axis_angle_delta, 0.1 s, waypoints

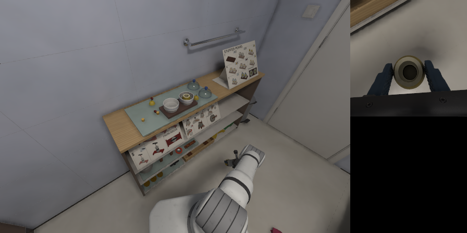R 509 -429 278, 54 1 -84, 0 -100 -1, 51. Camera 4 137 1415, 71 -11 -70, -16 -99 0

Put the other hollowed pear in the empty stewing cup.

position: 0.0 0.0 2.9; rotation: 0.76 -0.12 -0.64 0.4; gripper: 4.9
